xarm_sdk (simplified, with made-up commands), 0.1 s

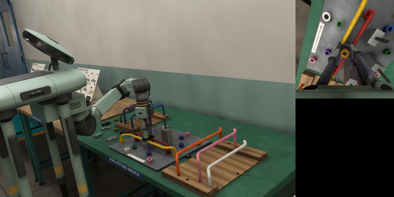R 452 -233 87, 0 0 -100, 89 46 0, 24. Base. Camera -365 -1365 652, 58 77 -27, 77 -62 -13
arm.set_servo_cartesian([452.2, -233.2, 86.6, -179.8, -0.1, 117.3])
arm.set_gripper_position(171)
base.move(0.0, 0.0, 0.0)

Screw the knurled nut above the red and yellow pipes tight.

arm.set_servo_cartesian([453.5, -233.3, 87.6, -180.2, 0.1, 117.0])
arm.set_gripper_position(138)
base.move(0.0, -0.2, 0.0)
